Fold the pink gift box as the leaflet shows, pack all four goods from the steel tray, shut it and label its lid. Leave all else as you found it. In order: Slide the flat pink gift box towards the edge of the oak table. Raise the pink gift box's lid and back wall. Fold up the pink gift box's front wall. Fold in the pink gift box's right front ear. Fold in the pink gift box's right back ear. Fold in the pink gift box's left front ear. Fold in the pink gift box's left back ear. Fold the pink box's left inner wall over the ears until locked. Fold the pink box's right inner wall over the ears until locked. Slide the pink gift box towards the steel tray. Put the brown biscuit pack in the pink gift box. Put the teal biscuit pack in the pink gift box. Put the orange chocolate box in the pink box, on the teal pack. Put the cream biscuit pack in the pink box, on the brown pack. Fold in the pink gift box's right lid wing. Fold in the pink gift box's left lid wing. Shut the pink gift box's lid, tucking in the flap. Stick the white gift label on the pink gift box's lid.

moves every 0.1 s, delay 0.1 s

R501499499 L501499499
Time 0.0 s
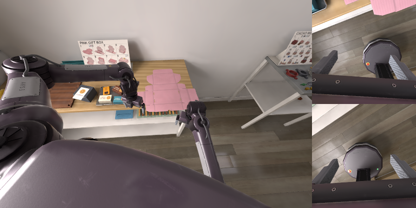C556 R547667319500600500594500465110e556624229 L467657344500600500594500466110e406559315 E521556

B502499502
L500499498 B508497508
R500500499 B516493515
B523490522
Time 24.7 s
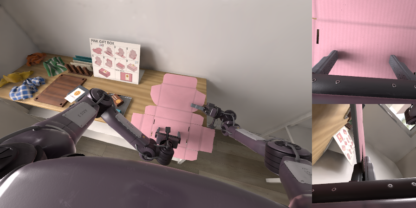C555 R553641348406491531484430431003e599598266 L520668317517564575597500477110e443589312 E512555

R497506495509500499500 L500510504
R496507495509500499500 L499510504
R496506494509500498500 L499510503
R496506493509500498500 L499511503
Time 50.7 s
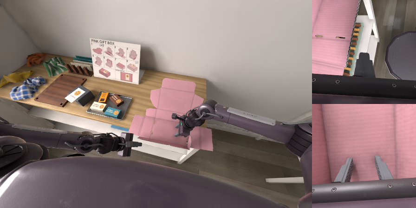C555 R532672318470595506520500598046e609578274 L479668296562576520491532406000e379565277 E512555

hold
L501499502
hold
L501500501
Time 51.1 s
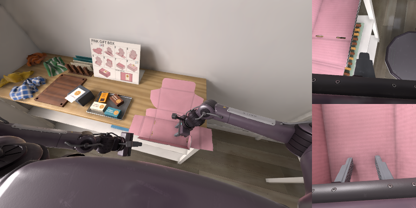C555 R532672318470595506519500598046e609578274 L479667297561576520492532406000e379565277 E512555

hold
hold
L500503515
L501505529
L506499533
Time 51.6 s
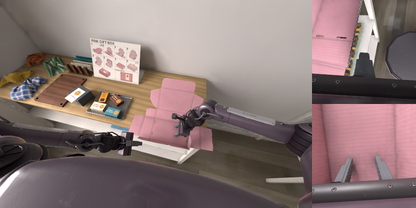C555 R532672318470595506519500598046e609578274 L479668302561576520491532406000e380565279 E512555

L511492531
L521486525
L528487518500500501500
L532493509497501503500
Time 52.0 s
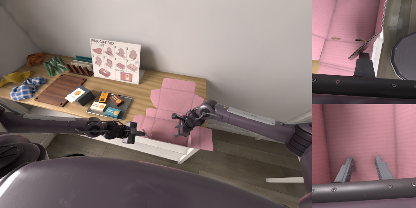C555 R532672318470595506520500598046e609578274 L485665313561576520491532406000e385567286 E512555

L534498502493502504500
L533503492494502504500e526512528
L528507485497501503500e522512521
L519508481498500501500e515511511
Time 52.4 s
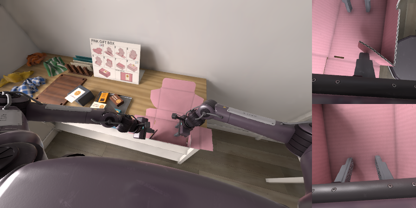C555 R532672318470595506520500598046e609578274 L499665312557581513487524404000e394573297 E512555

L511508482
L506505488
hold
hold
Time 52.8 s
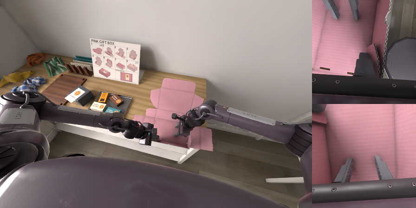C555 R532672318470595506520500598046e609578274 L504667307557581512488523403000e397576298 E512555

hold
L491493512
L480488522501500500500
L470490520504499497500
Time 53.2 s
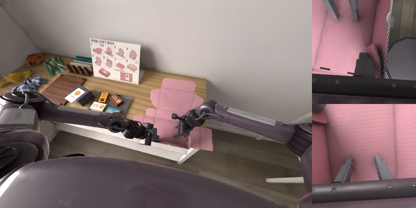C555 R532672318469595506520500598046e608578274 L501665310557581512488523404000e393572296 E512555

L465495515506498495500
L466498521501500497500
L471501531494503500500
L475502540489504503500
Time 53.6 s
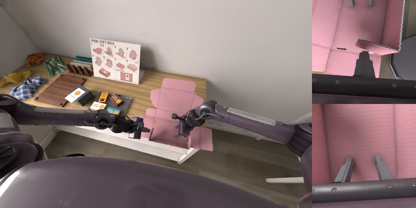C555 R532672319470595506520500598046e609578274 L487663319561578514489526404000e386566289 E512555

L476502543486504504500e514495521
L476501543485504504500e520495527
L479501542486504503500
L492500542491503501500
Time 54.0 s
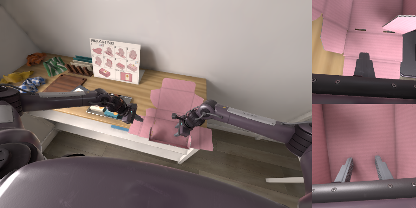C555 R532672318470595506520500598046e609578274 L476664338557582494482506402000e393565299 E512555

L506501542497501499500
L512502541499500499500
L515503536499500498500
L522506516500500496500
